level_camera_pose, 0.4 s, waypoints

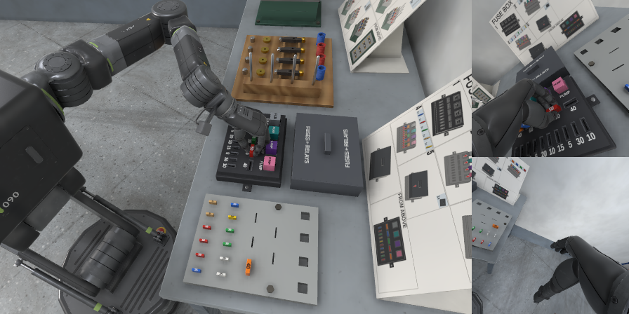R -286 333 27, 0 100 0, 90 0 -43, 96, tips 15 -12 123, 21 106 124, 4 106 125, -13 107 122, -28 104 102. L 6 616 476, 4 100 -3, -99 4 11, 3, tips 15 -36 124, 25 -54 126, 6 -55 125, -10 -43 56, -22 -42 51. Base. Camera 655, -5 81 59, 100 6 0
R429583257500600500590500457096t500500500i500500500m500500500r500500500l500500500 L502654369504600497401504511003t500500500i500500500m500500500r500500500l500500500 B500500500

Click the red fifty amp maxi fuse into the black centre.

L501653369503600498401503511009t500503499i500497499m500497500
